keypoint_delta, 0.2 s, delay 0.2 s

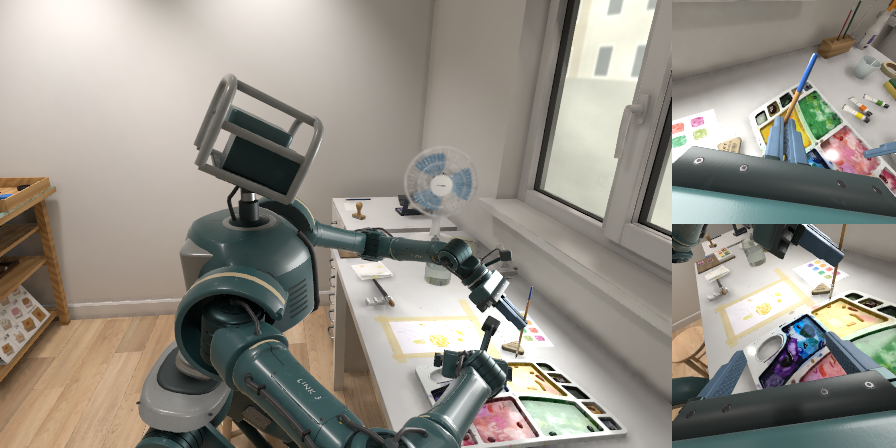R 286 574 747, 22 53 82, 97 1 -26, 110. L 430 543 858, 67 59 -45, -56 0 -83, 4. Base. Camera 675, 1 34 94, 100 -2 0

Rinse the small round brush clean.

R500500500 L510514477503498503498498495 B500500500
